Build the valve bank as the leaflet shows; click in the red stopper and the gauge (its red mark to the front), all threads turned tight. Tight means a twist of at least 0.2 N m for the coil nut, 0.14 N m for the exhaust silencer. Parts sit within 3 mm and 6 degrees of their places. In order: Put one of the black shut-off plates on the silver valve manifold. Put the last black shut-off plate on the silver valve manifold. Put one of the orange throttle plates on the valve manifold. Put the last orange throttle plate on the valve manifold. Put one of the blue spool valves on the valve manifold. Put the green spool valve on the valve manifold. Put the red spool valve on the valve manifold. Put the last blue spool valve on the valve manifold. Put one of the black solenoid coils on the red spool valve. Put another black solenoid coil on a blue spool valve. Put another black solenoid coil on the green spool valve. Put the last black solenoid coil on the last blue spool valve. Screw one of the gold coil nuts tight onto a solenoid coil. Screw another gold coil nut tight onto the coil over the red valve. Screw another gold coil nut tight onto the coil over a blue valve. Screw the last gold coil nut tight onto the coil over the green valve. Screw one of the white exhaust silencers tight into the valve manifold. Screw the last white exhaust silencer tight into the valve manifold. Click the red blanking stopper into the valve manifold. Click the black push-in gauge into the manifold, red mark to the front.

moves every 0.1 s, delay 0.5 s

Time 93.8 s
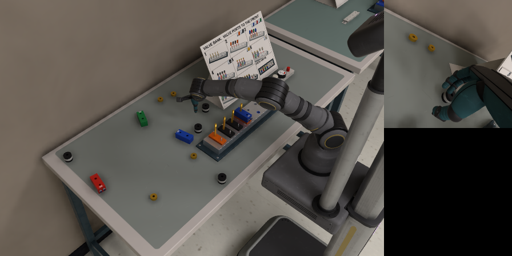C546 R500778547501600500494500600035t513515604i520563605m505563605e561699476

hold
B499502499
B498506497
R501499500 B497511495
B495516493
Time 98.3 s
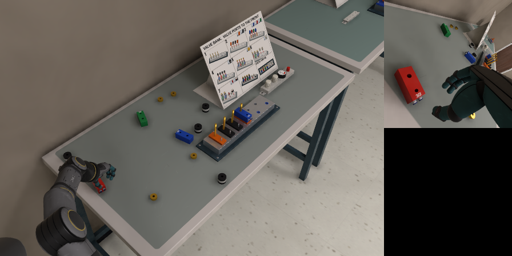C546 R420778448500600500557500582035t513515604i520563605m505563605e423699354

B493524489
B494519491
B496514494
B497509496
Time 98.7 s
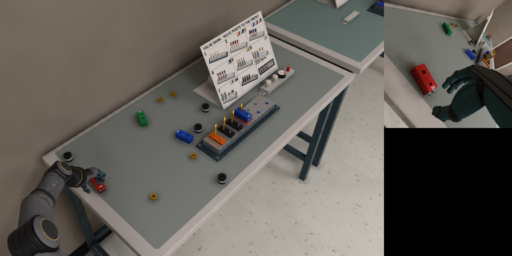C546 R412778443500600500560500580035t513515604i520563605m505563605e411699350

hold
hold
hold
hold
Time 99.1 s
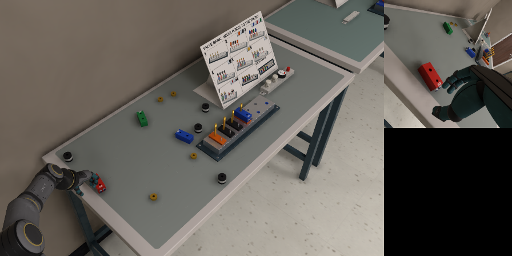C546 R408778441500600500562500578035t513515604i520563605m505563605e404699348

hold
B501501499
B503505496
B507511490
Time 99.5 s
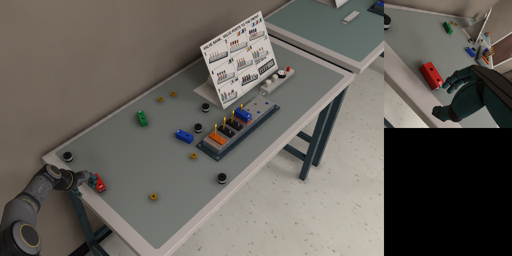C546 R408778441500600500563500578035t513515604i520563605m505563605e404699347

B511517484
B516523478
B520530472
B525536466
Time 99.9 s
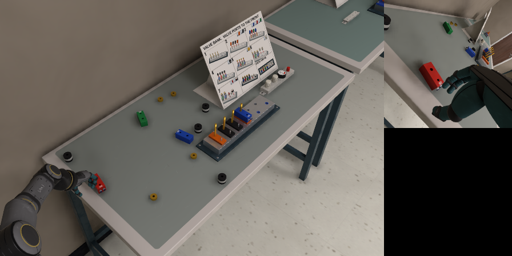C546 R408778441500600500563500578035t513515604i520563605m505563605e403699348

B529541461
B532546457
B535550453
B538553449
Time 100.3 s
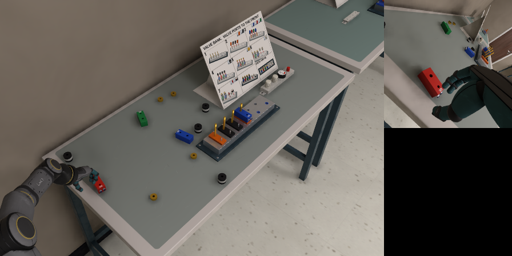C546 R407778448500600500567500574035t513515604i520563605m505563605e397699355

B541556446
B543559444
B544561442
B545562440
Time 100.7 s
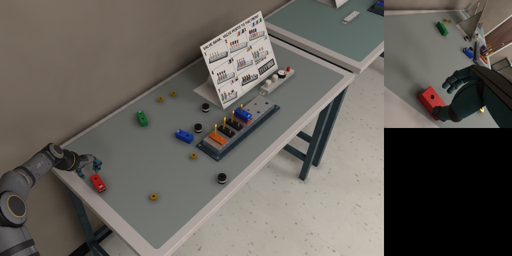C546 R407778463500600500576500565035t513515604i520563605m505563605e387699372

B546563440
B546563440
B545561441
B543559443
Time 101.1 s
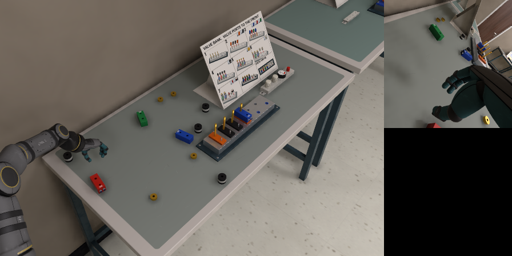C546 R410778483500600500585500553035t513515604i520563605m505563605e376699396

B541557445
B539555448
B537552451
B534548455
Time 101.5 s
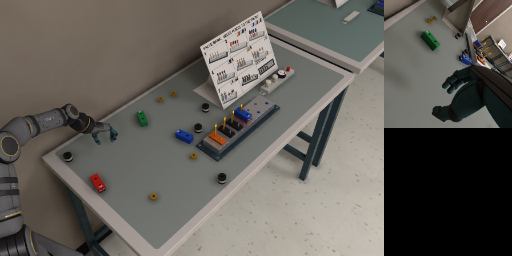C546 R417778503500600500593500538035t513515604i520563605m505563605e368699423

B530543459
B526537464
B522532470
B518526476
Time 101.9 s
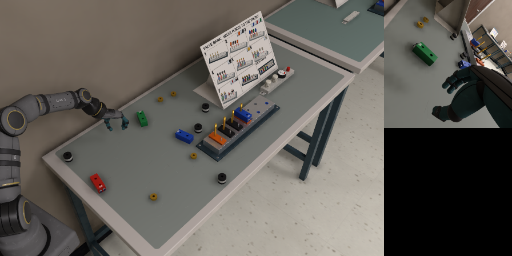C546 R425778520500600500597500524035t513515604i520563605m505563605e366699448

B514520481
B509513487
R501499498 B504507493
hold
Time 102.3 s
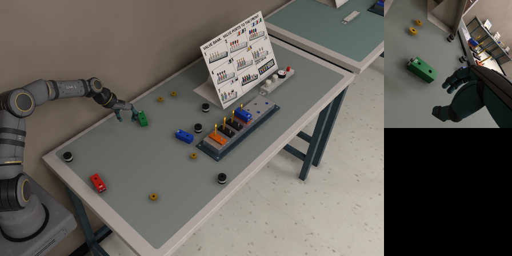C546 R433778530500600500599500513035t513515604i520563605m505563605e366699465

hold
hold
hold
R504500505500498500500
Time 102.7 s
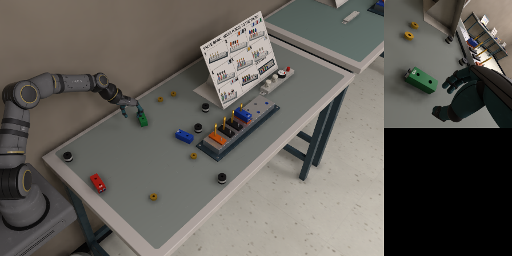C546 R437778534500600500600500509035t513515604i520563605m505563605e367699472

R508501510500495500500
R514502518500489500500
R517503524500484500500
R516506528500482500500
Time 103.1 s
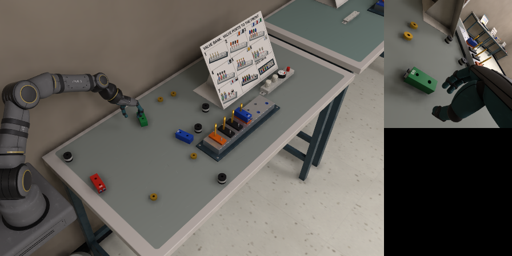C546 R436778534500600500600500509035t513515604i520563605m505563605e367699472

R513509528501482500500
R508512521501486500500
R504513513501491500500
R501510506
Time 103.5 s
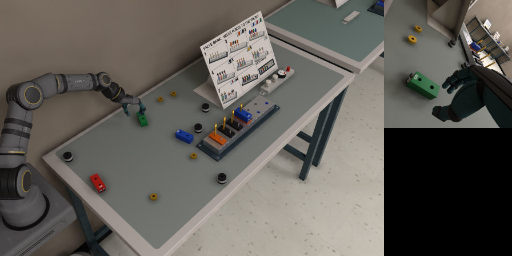C546 R440779539500600499598500519035t513515604i520563605m505563605e371702473

hold
hold
hold
R503508497t500497500i500503500m500503500
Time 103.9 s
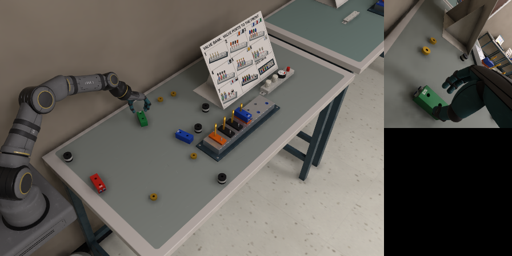C546 R443782547500600499594500535035t513515604i520563605m505563605e377707475

R505517495500500501500
R505524495
R503524497
R501516498
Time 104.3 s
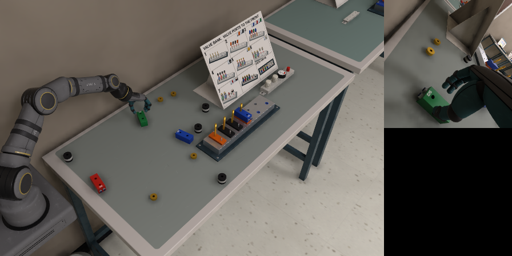C546 R443784547500600500593500537035t513515604i520563605m505563605e378708475

hold
R500502499
hold
hold
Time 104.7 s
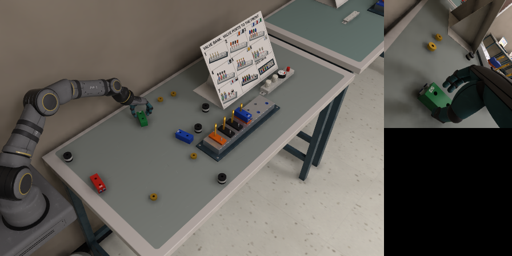C546 R444790546499600500593501537041t513513604i521566605m506566605e379710476

R501499500500499500500t500506500i499494500m500494500
Rt500512500i499489500m500489500
Rt500504500i500495500m500496500
Rt501510498i500495499m500496498
Rt502522493i499491497m499491496
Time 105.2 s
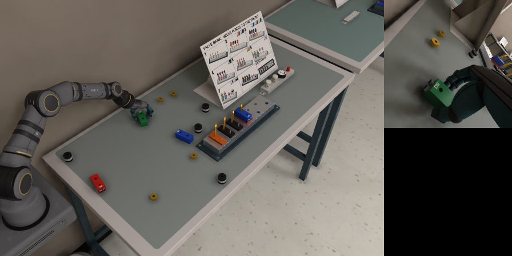C546 R444792546499600500593501537041t513513604i521566605m506566605e379711477

Rt504533486i498484495m499485494
Rt503532486i498483495m499484494
R500498499t503532486i498482494m500483493
R501491497500499500500
R501481494500498500500
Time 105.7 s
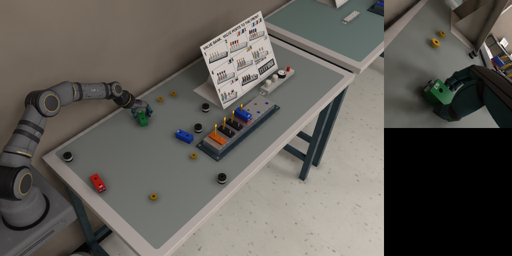C546 R444792546500600500593501537027t513520604i520559605m506559605e379711477

R504469484501494500500t504532486
R506461472500489500500
R509455457500482500500
R512453445500477500500
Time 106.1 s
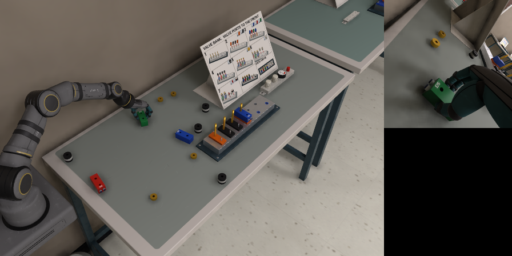C546 R444792546499600500593501537024t513522604i520559605m506559605e379711477

R514456436500473501500
R515459431500470501500
R517463428500468500500e528465420
R519467426500466500500e522476424
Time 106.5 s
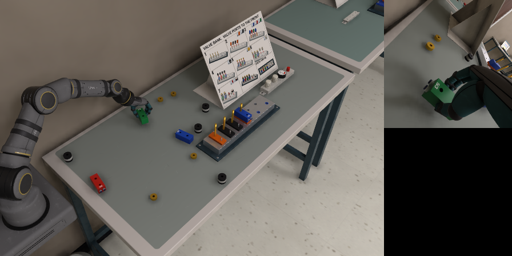C546 R445783541500600500590500544024t512522604i520558605m507559604e380698469

R520474425500465500500
R522481424500463500500
R523488424501460500500
R524493424501458500500
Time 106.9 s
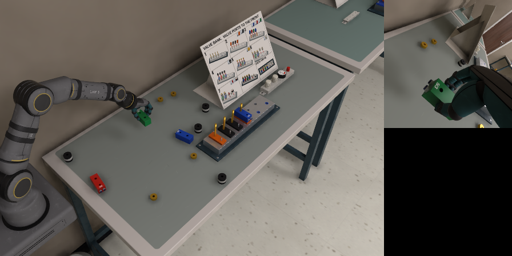C546 R449769520499600500572501569024t512522604i520558605m507559604e389682445

R524496426501458501500t506532486
R523498430501460501500
R520499439500465501500
R516499450500471501500
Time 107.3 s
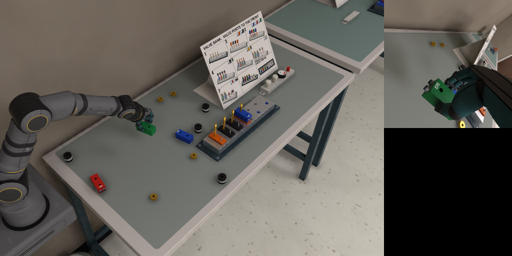C546 R456761496500600499540501592024t512522604i520558605m507559604e395679425

R512498463500478501500
R509498474500485501500
R505498485
hold
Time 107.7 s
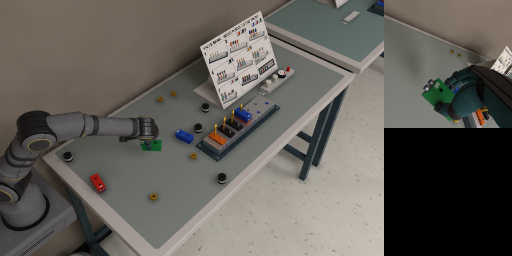C546 R463760472501600500494500600024t514522604i520558605m507558604e403684414

R501499498500499500500
Rt503533485m498485494
R500500500
hold
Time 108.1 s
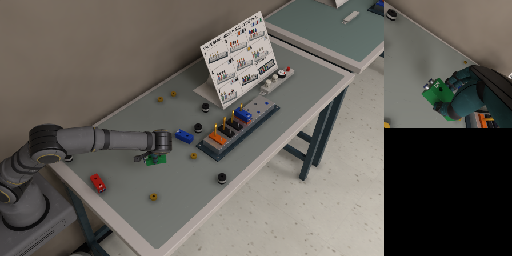C546 R467759460500600500470500595024t515522604i520558605m507558604e408688411

hold
B499499501
B497495504
B493489508
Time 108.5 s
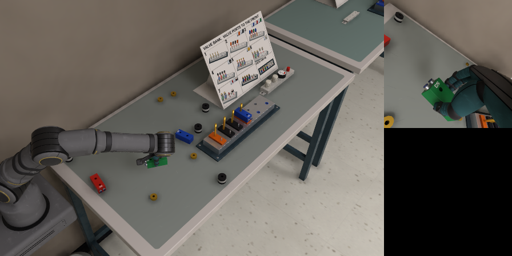C546 R468759459500600500469500595024t514522604i520558605m506558604e408688411

B490482513
B486475518
B483469523
Rt502533485 B479463527
B476458531
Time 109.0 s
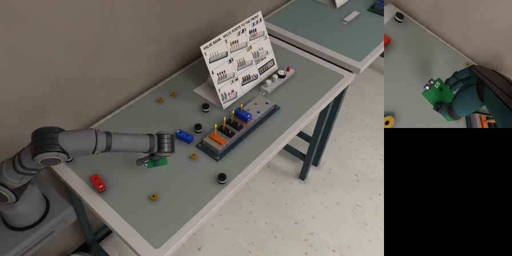C546 R467759458500600500468500595024t514522604i520558605m506558604e409688409

B474453535
B472448539
B469443541
B467440544
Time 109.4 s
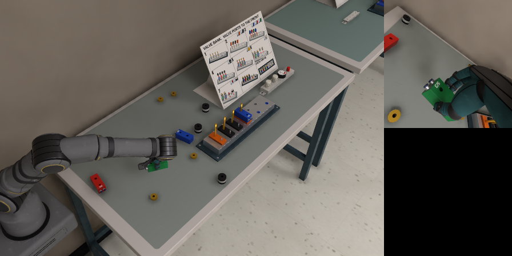C546 R468759453500600500463500593024t514522604i520558605m506558604e413688400

B466437546
B465435548
B464433549
B464432550
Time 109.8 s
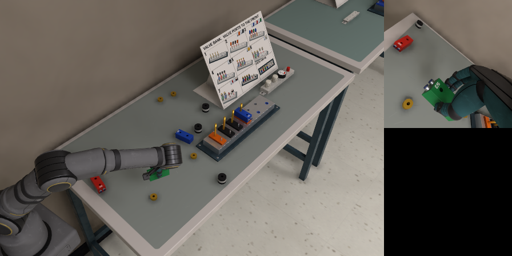C546 R471759443500600500454500589024t513522604i520558605m506558605e421688384

B463431550
B463431550
B464432550
B465434549
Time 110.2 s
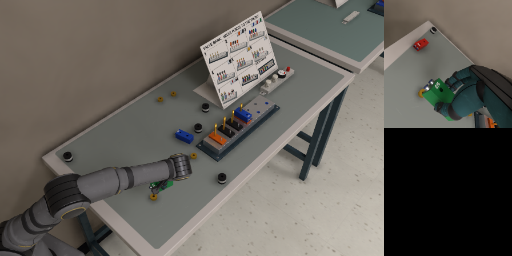C546 R475759431500600500442500582024t513522604i520558605m506558605e434688365

B466436547
B467439545
B468442542
B470446539
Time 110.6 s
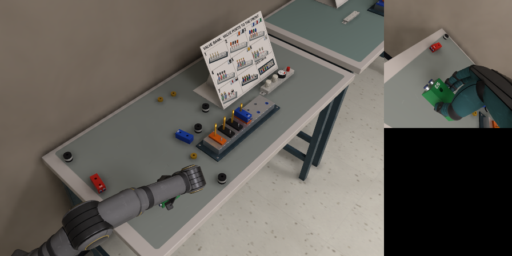C546 R482759418500600500432500573024t513522604i520558605m506558605e450688348

B473451536
B476456533
B479461529
B481467525
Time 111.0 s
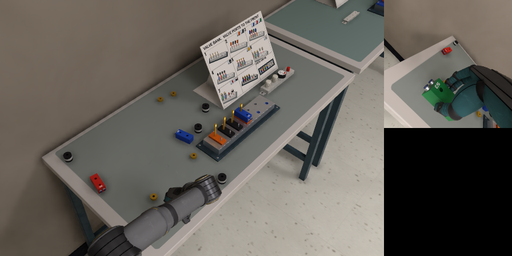C546 R489759407500600500423500563024t513522604i520558605m506558605e467688334

B484473520
B488479515
B492485511
B496492506
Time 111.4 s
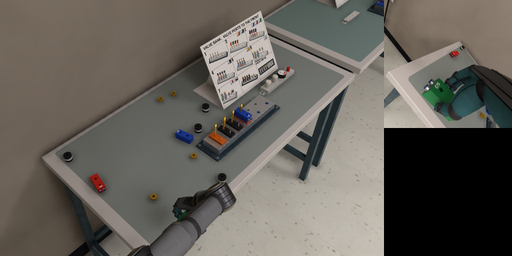C546 R496759400500600500417500555024t513522604i520558605m506558605e480688325

hold
hold
hold
hold
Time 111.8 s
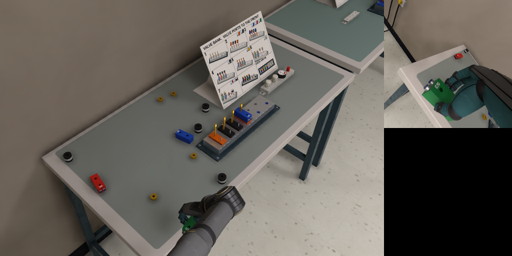C546 R500759396500600500414500551024t513522604i520558605m506558605e488688321

hold
B501499501
B503495504
B505488509
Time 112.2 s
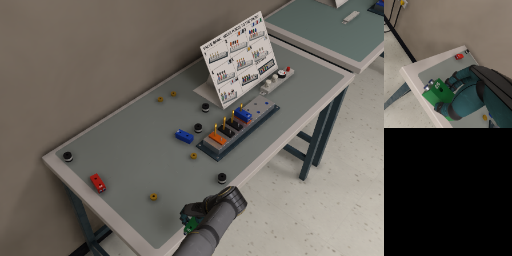C546 R500759396500600500413500550024t513522604i520558605m506558605e488688321

B508482513
B512476518
B515470522
B518464527
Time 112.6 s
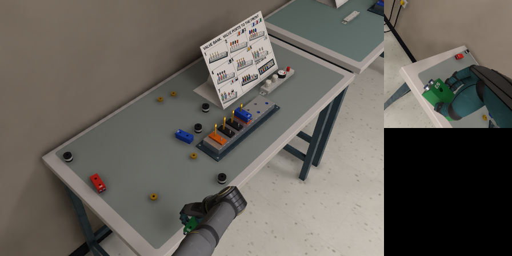C546 R500759397500600500413500550024t513522604i520558605m506558605e489688322

B521458531
B524453535
B526449539
B528445542
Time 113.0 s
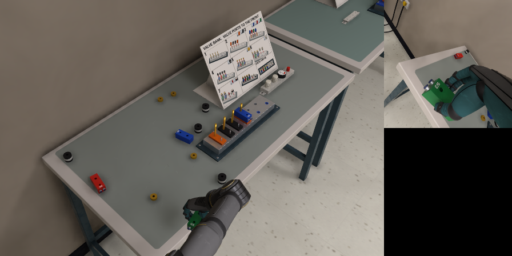C546 R504759403500600500411500546024t513522604i520558605m506558605e496688328

B530442544
B533438547
B534436549
B535433551
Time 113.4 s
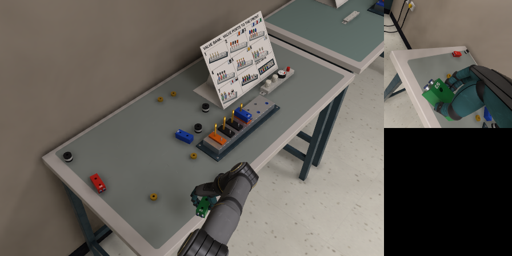C546 R511759417500600500407500537024t513522604i520558605m506558605e509688341

B536432552
B537431552
B537431552
B537431553
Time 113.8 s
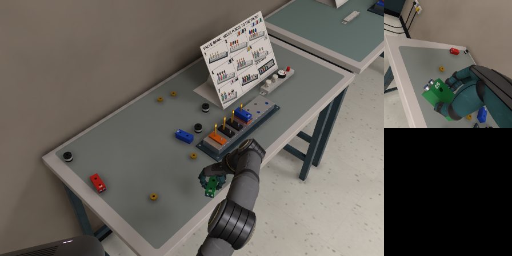C546 R517759437500600500403500524024t513522604i520558605m506558605e526688362

B536431553
B535432551
B534435549
B534437548
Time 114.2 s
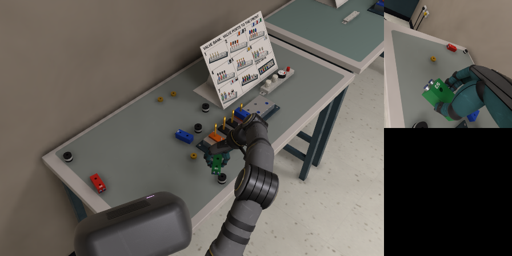C546 R521759460500600500400500510024t513522604i520558605m506558605e541688387

B532440546
B529443543
B527448539
B525452536
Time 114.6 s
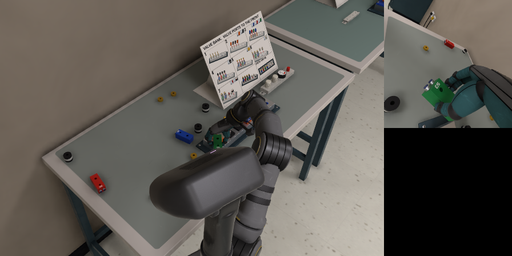C546 R522759484500600500400500495024t513522604i520558605m506558605e552688414

B522457533
B519462529
B516468524
B513473520
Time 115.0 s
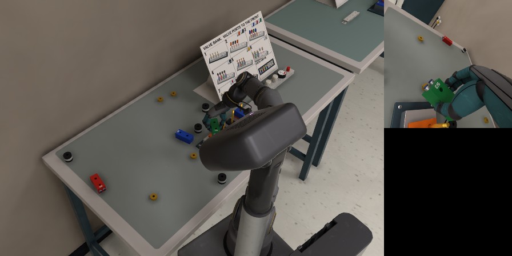C546 R520759503500600500401500483024t513522604i520558605m506558605e558688438

B510479516
B507486511
B504493506
hold
